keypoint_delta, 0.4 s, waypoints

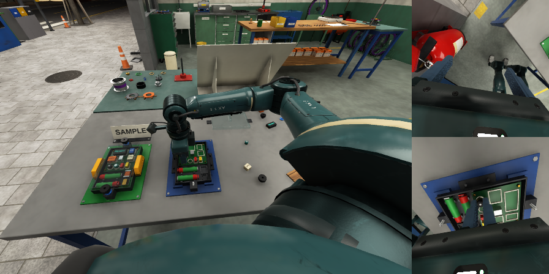R -79 435 342, 1 100 0, -10 0 99, 12. L -568 242 -16, 0 100 0, 80 0 60, 110. Base. Head -37 44. Camera 479, 0 69 72, 100 0 0

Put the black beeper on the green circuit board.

R500509501498500510501500487 B500500500
